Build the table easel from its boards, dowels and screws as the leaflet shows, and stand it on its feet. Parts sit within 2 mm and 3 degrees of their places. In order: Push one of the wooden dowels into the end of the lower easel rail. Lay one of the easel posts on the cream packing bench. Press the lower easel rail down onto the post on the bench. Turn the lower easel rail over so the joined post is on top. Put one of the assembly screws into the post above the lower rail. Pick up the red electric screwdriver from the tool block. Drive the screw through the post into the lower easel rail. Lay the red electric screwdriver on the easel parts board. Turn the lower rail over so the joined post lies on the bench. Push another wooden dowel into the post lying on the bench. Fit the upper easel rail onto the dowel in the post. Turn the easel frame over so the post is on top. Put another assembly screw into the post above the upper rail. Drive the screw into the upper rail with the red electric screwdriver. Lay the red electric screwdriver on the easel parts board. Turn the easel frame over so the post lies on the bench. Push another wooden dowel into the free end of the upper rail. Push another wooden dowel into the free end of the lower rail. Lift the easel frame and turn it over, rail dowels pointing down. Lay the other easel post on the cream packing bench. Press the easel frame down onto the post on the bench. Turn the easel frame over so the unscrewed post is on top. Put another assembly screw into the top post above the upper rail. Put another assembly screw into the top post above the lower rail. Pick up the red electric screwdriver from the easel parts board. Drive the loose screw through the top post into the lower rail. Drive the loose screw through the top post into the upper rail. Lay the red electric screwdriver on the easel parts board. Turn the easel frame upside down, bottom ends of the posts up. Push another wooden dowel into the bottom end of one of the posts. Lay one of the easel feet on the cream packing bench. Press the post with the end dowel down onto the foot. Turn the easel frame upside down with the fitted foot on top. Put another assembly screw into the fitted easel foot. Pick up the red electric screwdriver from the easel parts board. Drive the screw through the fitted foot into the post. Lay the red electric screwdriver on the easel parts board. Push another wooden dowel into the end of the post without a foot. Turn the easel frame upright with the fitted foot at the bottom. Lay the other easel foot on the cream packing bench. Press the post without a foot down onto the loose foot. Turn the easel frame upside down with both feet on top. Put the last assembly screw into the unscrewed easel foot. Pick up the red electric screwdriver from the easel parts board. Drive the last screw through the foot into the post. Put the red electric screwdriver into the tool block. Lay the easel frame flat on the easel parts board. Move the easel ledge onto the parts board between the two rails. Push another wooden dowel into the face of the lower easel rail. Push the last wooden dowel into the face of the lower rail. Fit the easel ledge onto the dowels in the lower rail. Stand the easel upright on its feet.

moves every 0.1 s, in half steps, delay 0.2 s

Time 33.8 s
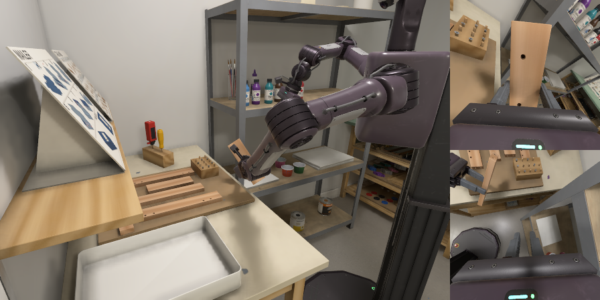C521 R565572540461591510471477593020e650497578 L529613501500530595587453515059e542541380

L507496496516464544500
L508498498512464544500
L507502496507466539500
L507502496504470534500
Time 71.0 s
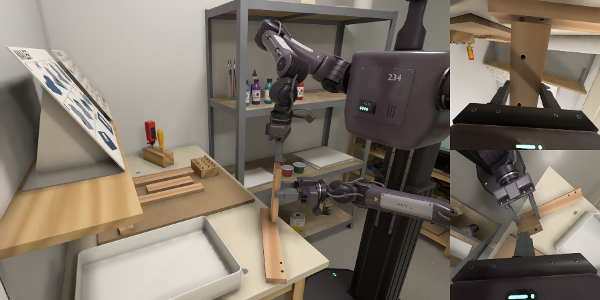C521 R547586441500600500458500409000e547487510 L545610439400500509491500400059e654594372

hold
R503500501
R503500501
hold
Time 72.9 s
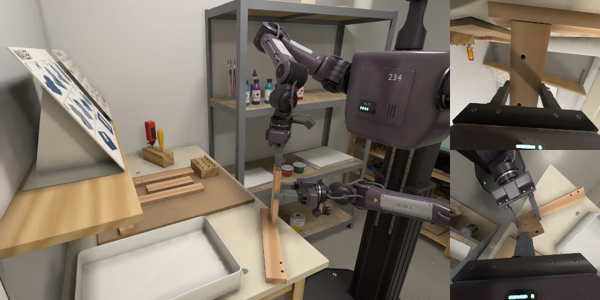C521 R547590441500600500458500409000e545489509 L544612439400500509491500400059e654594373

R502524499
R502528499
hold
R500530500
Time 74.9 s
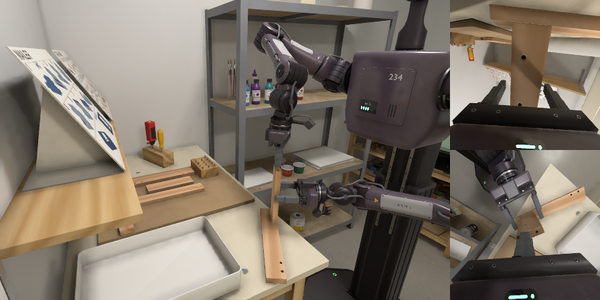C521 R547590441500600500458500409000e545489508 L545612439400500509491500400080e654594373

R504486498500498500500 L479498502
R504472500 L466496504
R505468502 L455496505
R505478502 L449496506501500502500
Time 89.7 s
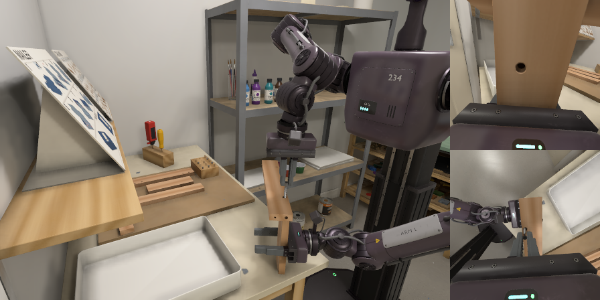C521 R542581392500600502400500509008e555489463 L523622391400502509509499600059e628569346

R501512502
R502508504
R502504504
hold
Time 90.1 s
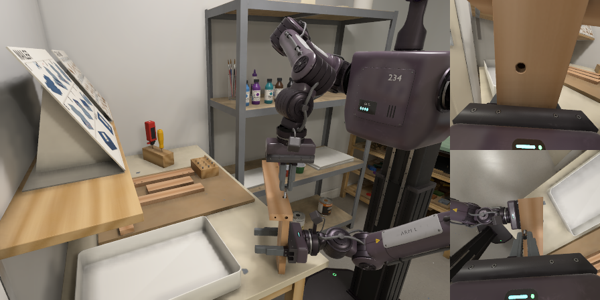C521 R542584392500600502400500509008e554491462 L523622391400502509509499600059e628569346

hold
R501500502500500500514
hold
hold
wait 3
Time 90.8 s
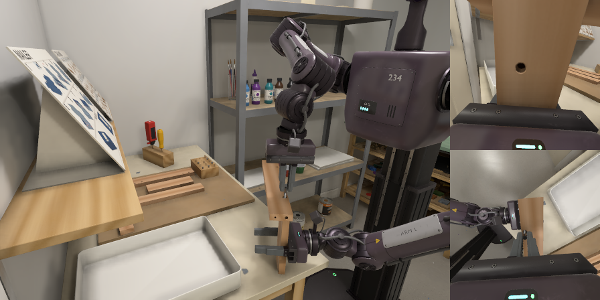C521 R542584392500600502400500509021e554491462 L523622391400502509509499600059e628569346

R502494504
R502488504
R497478506498502501500
R491468514499504503500
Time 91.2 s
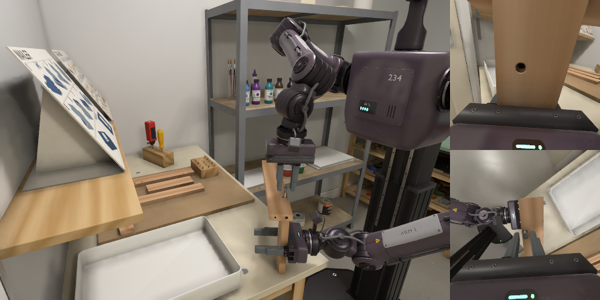C521 R542583392500600502400500509022e554490463 L523622391400502509509499600059e628569346

R481466528500510504540e500478522
R469474544498516505540e493480538
R454486563496522509540e481488558
R442498578496528514539e475496569
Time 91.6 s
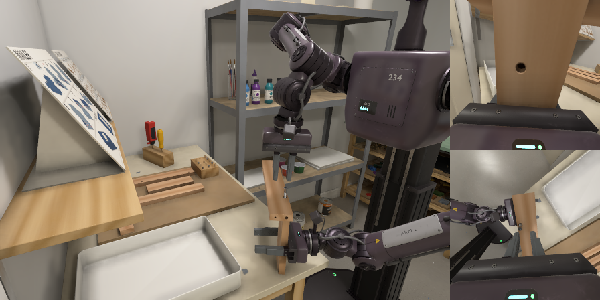C521 R537576398497600501401497516027e553486469 L523622391400501509509499600059e628569346

R435504586496530514500e476500571
R436506588496530514500e479502572
R436506588496530514500e484504569
R436506588496532514500e489508565
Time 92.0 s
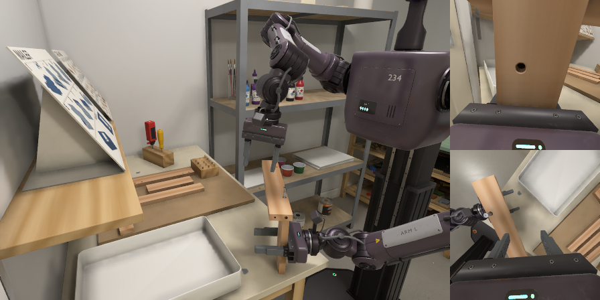C521 R523577415487599499408488538066e548485486 L523622391400502509509499600059e628569345

R435506586496532514500e491510561
R435506586496530514500e494510557
R437506587496530514500e498510556
R437504587496532514500
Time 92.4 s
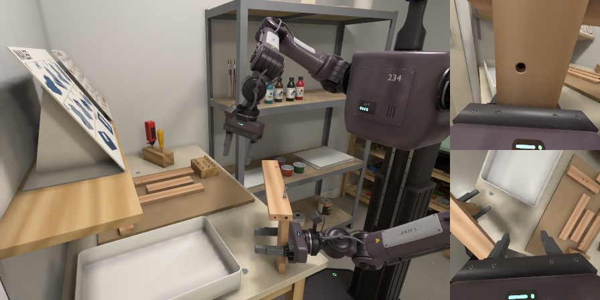C521 R508579434477597500421481559066e546486501 L523622391400502509509499600059e628569345

R435504586494532514500
R436506585494530514500
R436506585491528514500e499536562
R436504585490528515500e500548568
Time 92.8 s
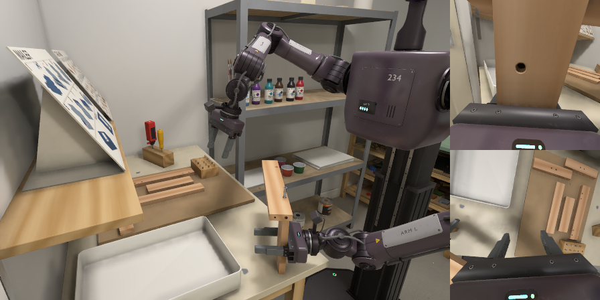C521 R493580453467595502440478576066e546490515 L523622391400502509509499600059e628569345

R436504585488528515500e505550565
R436504585488528515500e509550561
R436504585485528515500e511548555
R436504585485528515500e512548548
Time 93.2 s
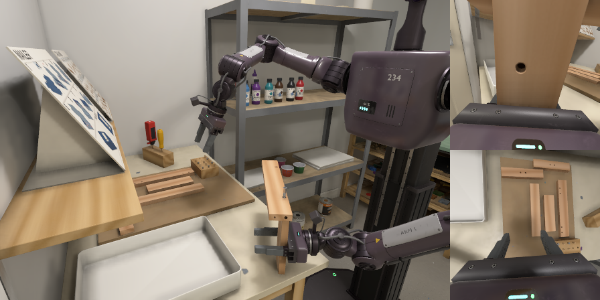C521 R478582472458591501460480589066e547500530 L523622391400502509509499600059e628569345

R436504585488528515500
R436504585488528515500
R437502583486528516500
R437504583486528516500
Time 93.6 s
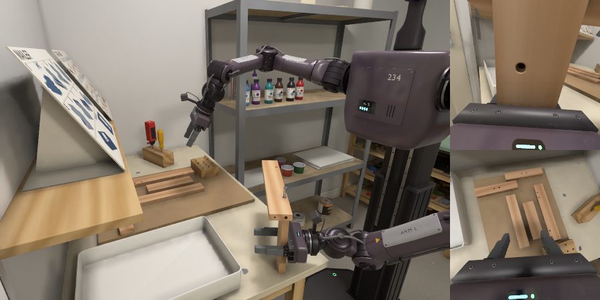C521 R463583491449586502482487598066e551509540 L523622391400502509509500600059e628569345

R442502578487526514500e504510507
R449500570489522513500
R460500553490518512500
R477500534495512507500
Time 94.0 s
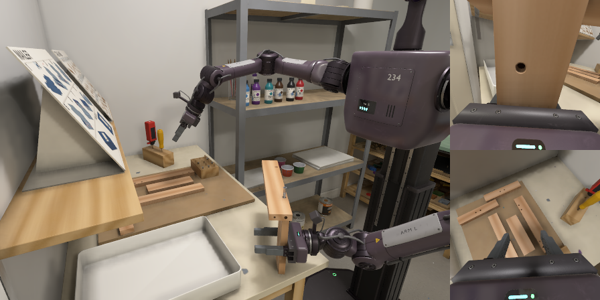C521 R449584508441581504503497600066e552512544 L523622391400502509509500600059e628569345

R489496517497506504500
R498496505
hold
hold
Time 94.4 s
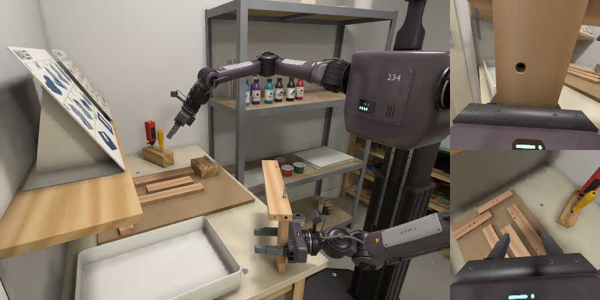C521 R445584513439579506509500600066e552513544 L523622391400502509509499600059e628569345

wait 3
R504498495
R503498494
hold
hold
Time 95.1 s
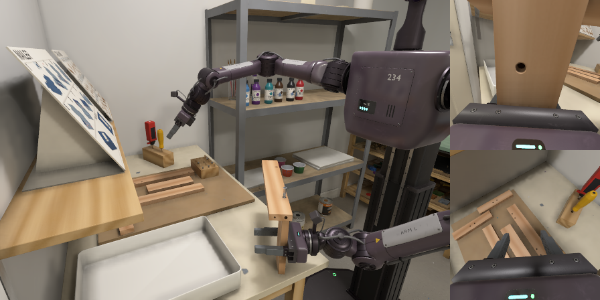C521 R445584513439579506509500600066e552513544 L523622391400502509509499600059e628569345

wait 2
Re497518499
Re499532503
Re499536503
Re500530500
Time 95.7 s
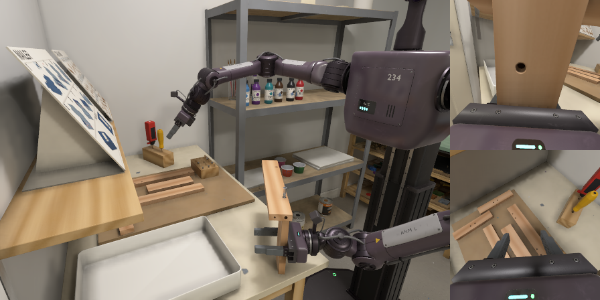C521 R445584512439579505509500600066e553517545 L523622391400502509509499600059e628569345

Re499528498
Re498528496
Re498530496
Re497528495
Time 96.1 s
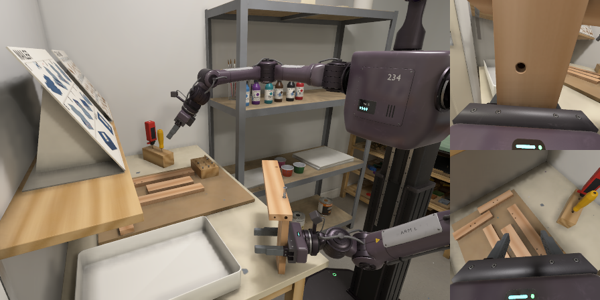C521 R445584513439579506509500600066e553523546 L523622391400502509509499600059e628569345

Re498528496
Re497530495
Re499532494 Le492502506
Re498532492
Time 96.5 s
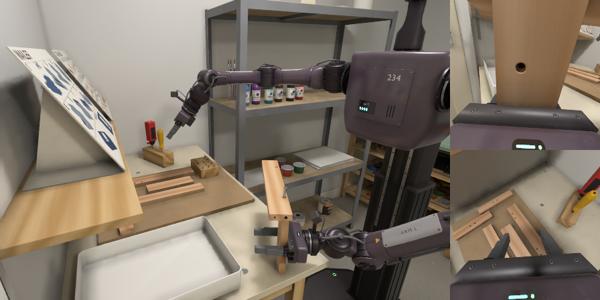C521 R445584513439579506509500600066e553529546 L523622391400502509509499600059e628569345

R504498498e498528492
Re497530490
Re498536488
Re500538487
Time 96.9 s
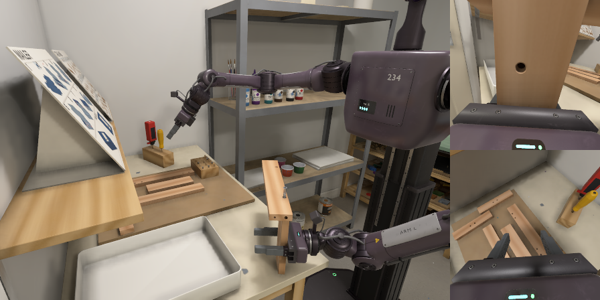C521 R445584513439579506509500600066e554536545 L523622391400502509509499600059e627569345

Re499538485
Re497536481
Re499540480
Re500540478
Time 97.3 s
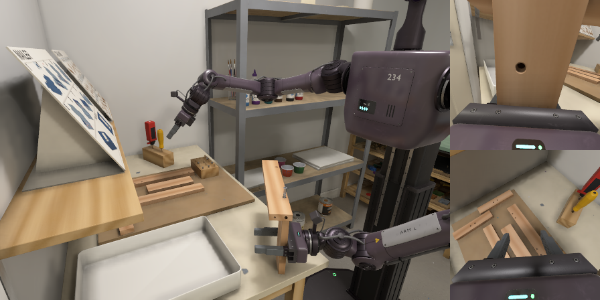C521 R445584513439579506509500600066e554544542 L523622391400502509509499600059e627569345

Re500542475
Re499540473
Re500540470
R502496499e500540466
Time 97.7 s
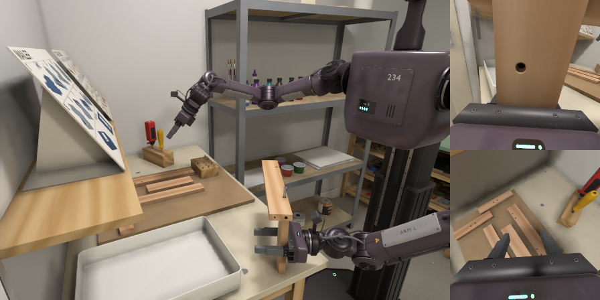C521 R445584513439579505508500600066e555553538 L523622391400502509509499600059e627569345

Re502540465
Re501538463
Re502534465
hold
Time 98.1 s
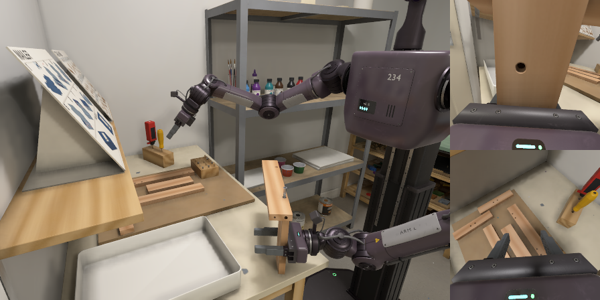C521 R445584513439579505508500600066e555561531 L523622391400502509509499600059e627569345

R504498498
hold
hold
hold
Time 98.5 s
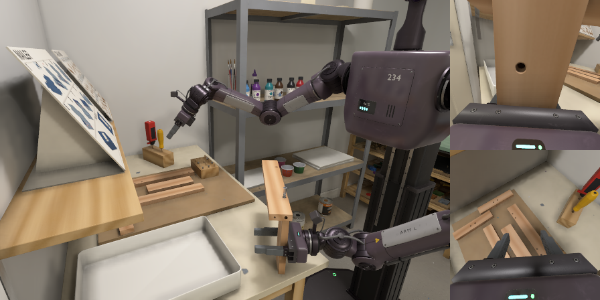C521 R445584513439579506509500600066e556564528 L523622391400502509509499600059e627569345

Re501514484
Re504530464
Re506534456
Re507530458
Re508528460
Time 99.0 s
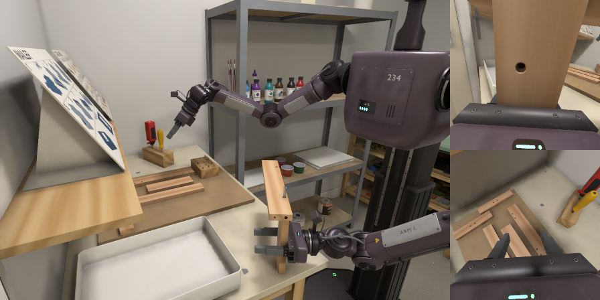C521 R445584513439579505508500600066e557569522 L523622391400502509509499600059e627569345

Re508524464
Re508520469
Re507516471
Re507514474
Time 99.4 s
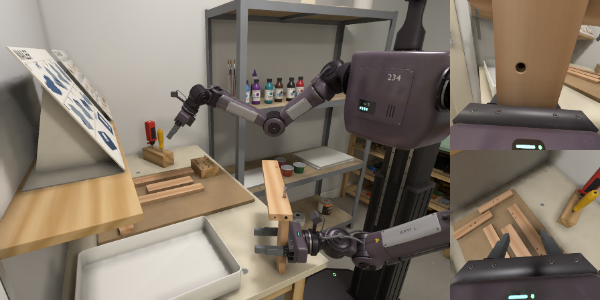C521 R445584513439579505508500600066e559575513 L523622391400502509509499600059e627569345

hold
hold
hold
hold
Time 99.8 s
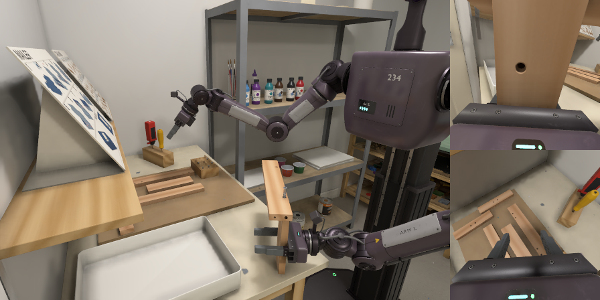C521 R445584513439579505509500600066e560577510 L523622391400502509509499600059e627569345

hold
L506502499 B501499500
L508502498 B501498501
L508502498 B502497501
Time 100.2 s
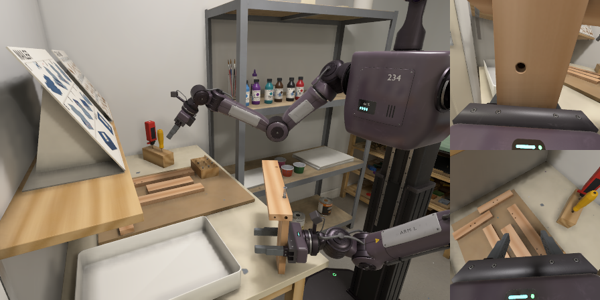C521 R445584513439579506509500600066e560577510 L523622391400502509509499600059e627569345

L510502497 B503496502
L513502495 B504495502
L513502495 B504494502
L515502494500502500500 B504493502
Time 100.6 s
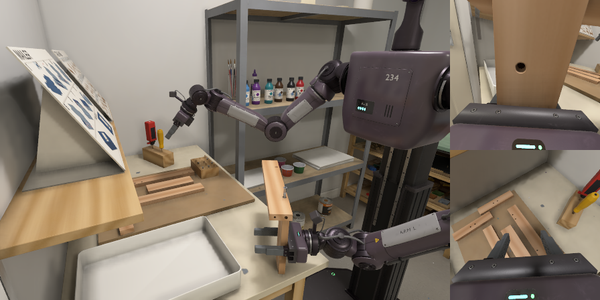C521 R443584513439579505508500600066e558577510 L523622391400502508508499600059e627568346

L518500495 B505493503
L520500494 B506492503
L521502493 B506491503
L520502492502502499500 B507490503
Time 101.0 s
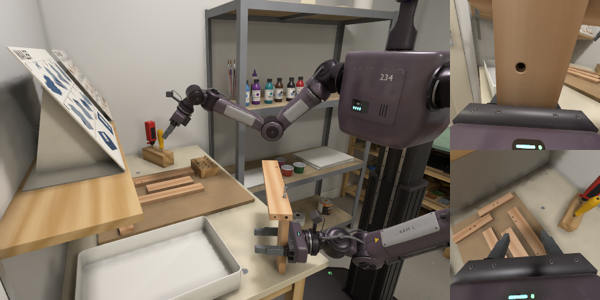C521 R439584513439579505507500600066e554577512 L523622391400502509509500600059e626568346

L521502493 B507490504
L523500492501502502500 B508489504
L525500491 B508488504
L525500491501502502500 B509488504
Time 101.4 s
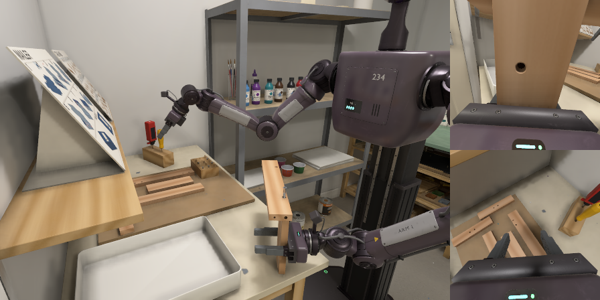C521 R434584513439579504506500600066e549577513 L523622391400502509509499600059e625567346

L525502491 B509488504
L527500491501502502500 B509487505
L527500491 B509487505
L527500491 B509487505
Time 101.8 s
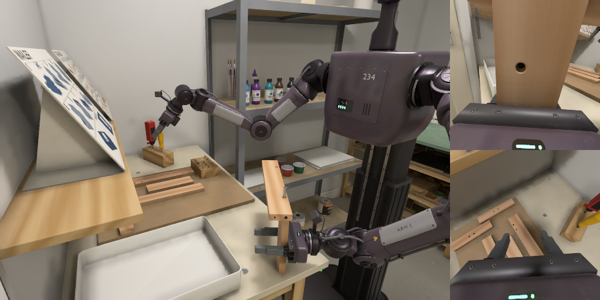C521 R427584514439579503505500600066e542577515 L523622391400502509509499600059e624566347

L527502491501502502500 B509486504
L528500490501502502500 B510486505
L528502492 B510486505
L527502491500502500500 B510486505
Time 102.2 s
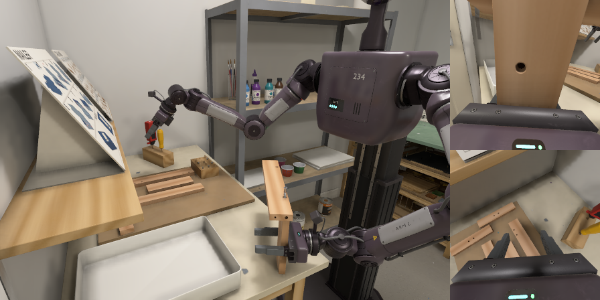C521 R420584514439579502503500600066e535577517 L523622391400502509509499600059e622564348

L527500491501502502500 B509487505
L527500491e504498498 B509487505
L527500491501502502500 B509487504
L525502491 B509487504
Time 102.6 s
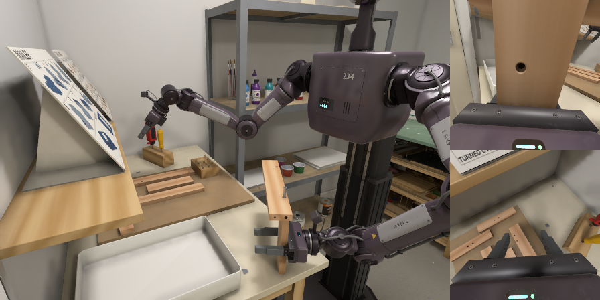C521 R412584514439579501502500600066e527577519 L523622391400502509509499600059e621563350

L525500491 B509487505
L523500492501502502500 B509488505
L523500492 B508489504
L523500492 B507489503
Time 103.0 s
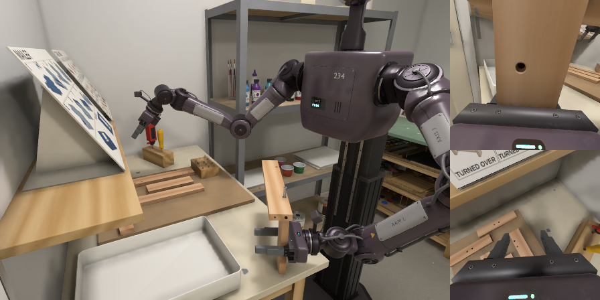C521 R406584514439579501500500600066e521577521 L523622391400503509509499600059e619561351

L521500493 B507489504
L520500494501502502500 B507490504
L518500495 B507491503
L517500493 B506492502
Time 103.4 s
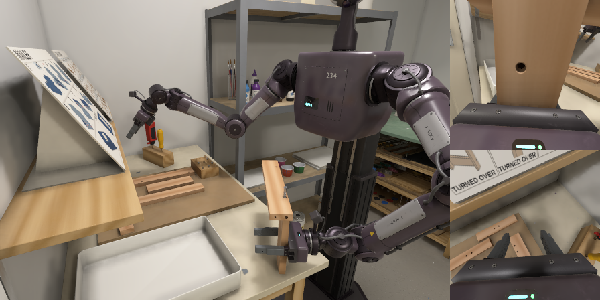C521 R400584514439579500499500600066e515577522 L523622391400502509509500600059e618560353

L515500494 B505492503
L513500495 B505493503
L512500496501502502500 B504494502
L510500497 B503495501
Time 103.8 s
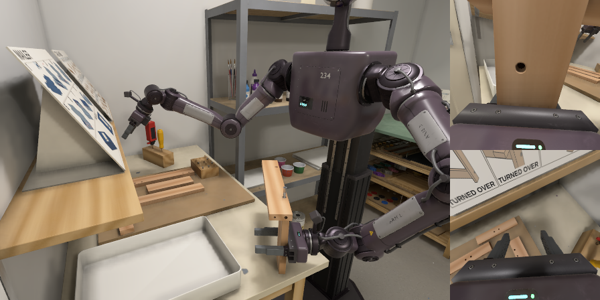C521 R396584514439579499498500600066e511577523 L523622391400503508508500600059e617559354

L508500498 B503496501
L506500499 B503497501
L504500500
hold
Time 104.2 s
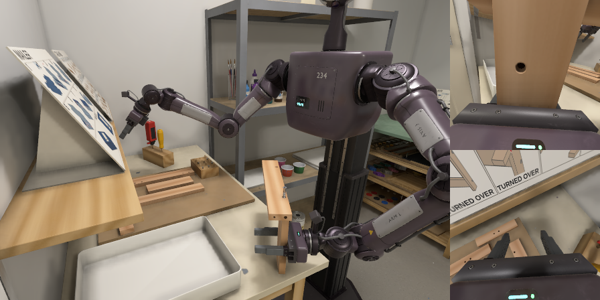C521 R394584515439579499498500600066e508577524 L523622391400503509509499600059e617558355

L502500499
hold
hold
hold
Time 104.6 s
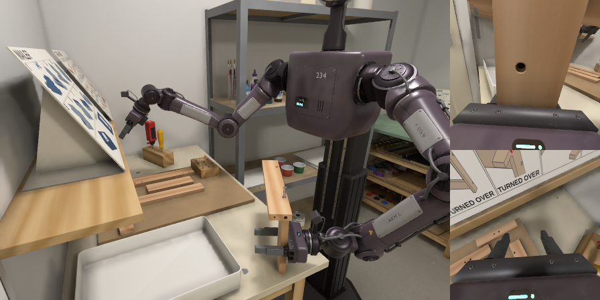C521 R394584515439579499498500600066e508577524 L523622391400503509509499600059e616558355

R506498511500504500500 L502498499502500499500
R509498525499508498500
R513496545497514495500
R518496565496520493500
R524496585498526492500
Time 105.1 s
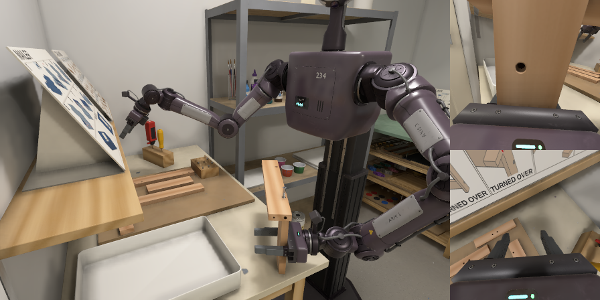C521 R394584518440580501502500600066e509577525 L523622391400503509509499600059e617558355

R526498597497530490500
R527498603495532491500
R527498603497532490500
R528498601496532488500
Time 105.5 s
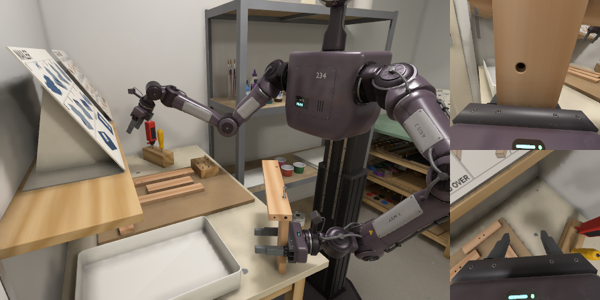C521 R399584538446584511523502597066e509576530 L523622391400503509509499600059e617558355

R529496602496532488500
R531496601497532490500
R529496598497532490500
R525496586497530490500
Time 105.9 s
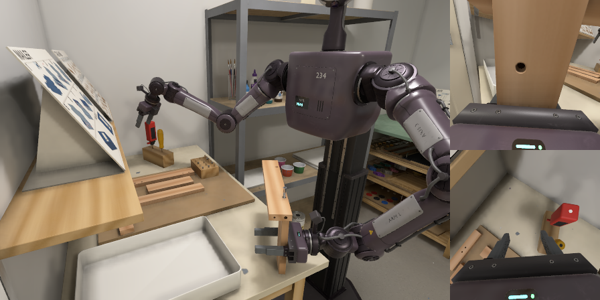C521 R404584560457588520546502589066e508573538 L523622391400503509509499600059e617558355

R522496572498524492500
R517496550498516496500
R511496530499510498500
R508496511
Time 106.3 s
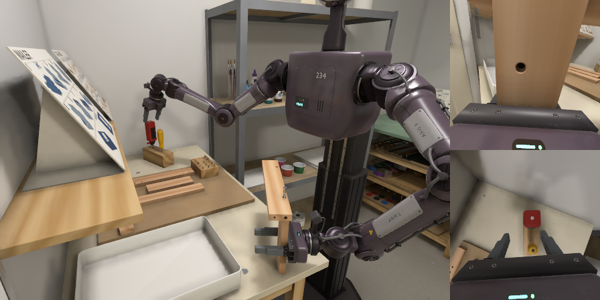C521 R408584578468591526563500578066e507568544 L523622391400503509509499600059e617558355

hold
hold
hold
R501504502
